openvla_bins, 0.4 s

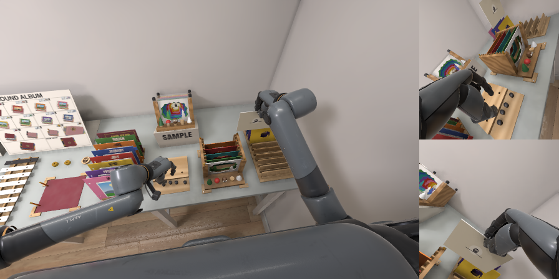R 203 -115 676, -4 39 92, -16 -91 38, 0, tips 17 41 122, 24 53 124, 6 53 124, -13 42 58. L -170 150 674, 1 57 82, -45 73 -51, 12, tips 17 -26 123, 25 -67 124, 6 -43 74, -13 -40 66. Base. Head -8 55. Camera 776, 0 -57 -82

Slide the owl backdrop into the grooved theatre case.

58 138 120 128 128 128 0 128 128 128 128 128 128 128 128 128 128 128 128 128 128 128 128 128 128 33 128 128 128 128 128 128 128 128 128 128 128 128 128 128 128 128 128
